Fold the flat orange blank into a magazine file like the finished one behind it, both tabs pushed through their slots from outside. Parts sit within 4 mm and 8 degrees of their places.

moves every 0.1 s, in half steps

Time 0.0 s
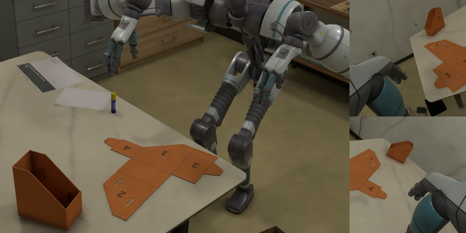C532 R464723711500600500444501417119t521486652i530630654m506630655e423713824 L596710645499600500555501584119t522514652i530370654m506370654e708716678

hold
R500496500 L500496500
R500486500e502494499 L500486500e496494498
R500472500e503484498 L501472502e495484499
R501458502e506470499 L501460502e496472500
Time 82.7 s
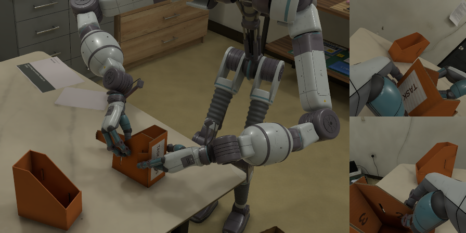C532 R476760617547581464441499419000t522549652i531566654m506567655e422692761 L500758606434542562565491575067t523500654i521380655m509444580e647749655

Lt499497500i501504501m500501513
R501516497503500498500 Lt499491501i501510502m500501510
R499514494505500497500 Lt500484501i501517502m500500504
R498514492507500496500 Lt499484501m500500496
R498514492506500494500 Li500511501
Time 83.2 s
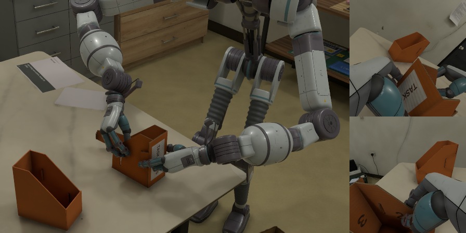C532 R475760616548581466441501419000t522549652i531566654m506567654e422691760 L500758607434542563565491575061t523498654i522388656m509445586e648749655

R498514492506500494500 Lt499489501i500506501m500500496
R499514494507500496500 Lt500492500i500502500m500500496
R499514494 Lt500494500i500501500m500500496
R499514494505500497500 Lt499492500i500503500m500500497
Lt499487501i501511501m500499498
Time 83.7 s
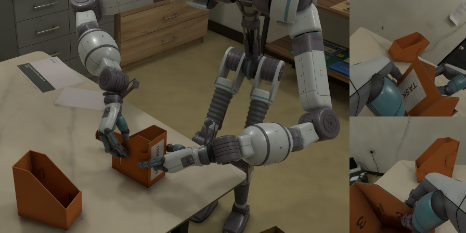C532 R474760615551580469441506419000t522549652i531566654m506567654e422689758 L500758607435542563566490575061t524497654i521385655m509445581e647749655

Lt498489501i500510501
L500504500t498491500i500509500m500499499
L501504502t498493500i500506500
R501514497 Lt498495500i500504500m500500499
L500504500500502500500t498498500i500503501
R500514496503500498500 L500504500t498499500i500503501m500501502
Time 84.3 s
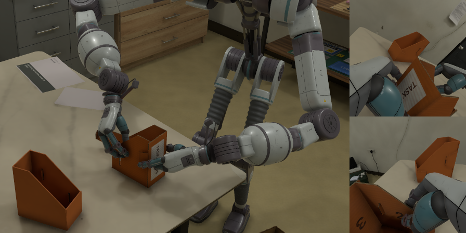C532 R474760615551580469441506419000t522549652i531566654m506567654e422689758 L500758607435542563566490574061t523496654i521384654m509444579e647749655

R500514496 Lt498500500i500503501m500501504
Lt498501500i500502500m500501505
Lt499501500m500500505
Li500502500m500500505
Lm500500504
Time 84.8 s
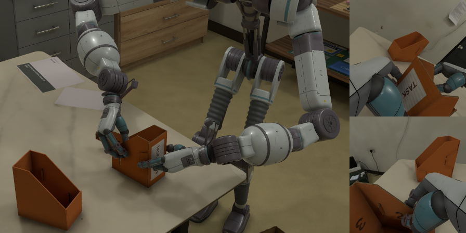C532 R474760614551580470441507419000t522549652i531566654m506567654e422688757 L500758607435542563566491574063t522497654i521382654m509445586e647749655

L500502500t500503500m500500507
hold
hold
Li500504501
Rt501529488i498486494m500488495
Rt500512496i499494498m500495498
